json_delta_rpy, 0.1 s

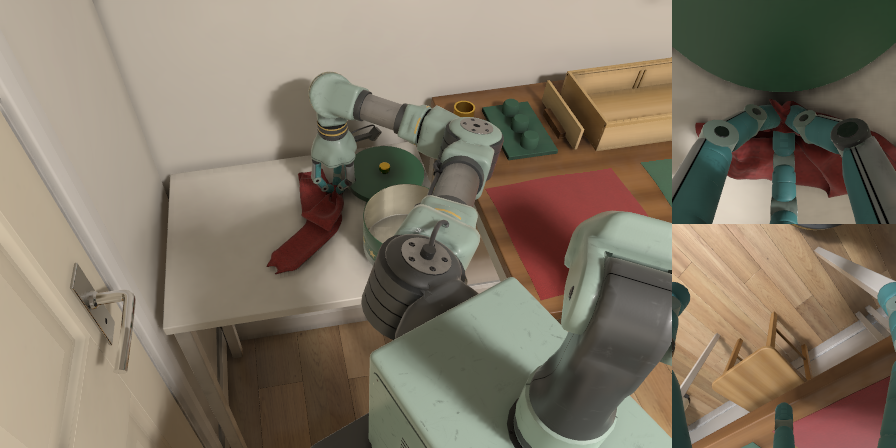R 379 58 154, 0 0 -100, 0 100 0, 142, tips 0 -82 147, 71 41 147, -71 41 147. L 200 694 17, 0 0 -100, 36 -93 0, 3, tips 0 9 148, 8 -6 148, -9 -5 146. Base. Camera -197 -73 884, 30 58 -75, 87 -49 -4

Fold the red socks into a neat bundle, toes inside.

{"left": {"position": {"x": -1.4, "y": -0.4, "z": 0.0}, "grip": 0.08}}
